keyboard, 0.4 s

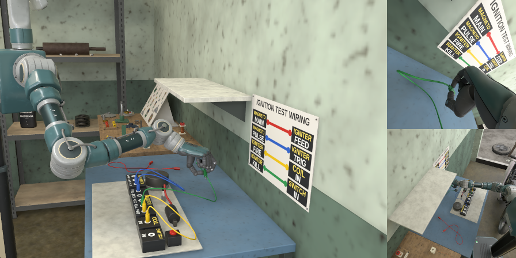R 53 469 1188, 32 94 -13, 94 -33 -2, 2, tips 17 34 106, 18 58 108, 6 45 63, -10 42 56, -22 42 51. Base. Camera 584, 0 25 97, 100 -2 0

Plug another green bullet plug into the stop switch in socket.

> a15 r20 s75 i14 e8 l4 x1
